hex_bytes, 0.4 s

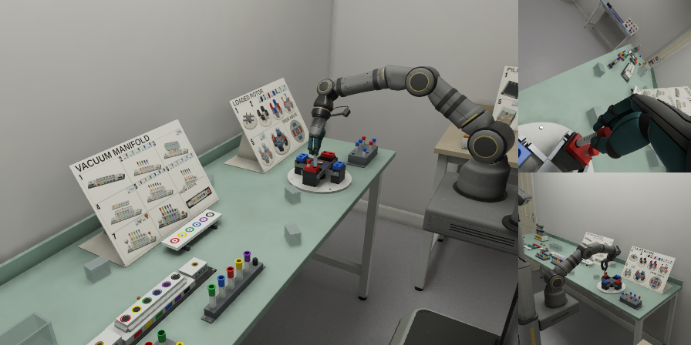R 187 584 1375, -1 100 0, -52 0 -85, 6, tips 12 28 104, 20 46 104, 5 47 105. Base. Camera 1523, -1 43 90, 100 1 0

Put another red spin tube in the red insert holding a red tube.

802804920800800800FFF800800800800800800800800800800800800
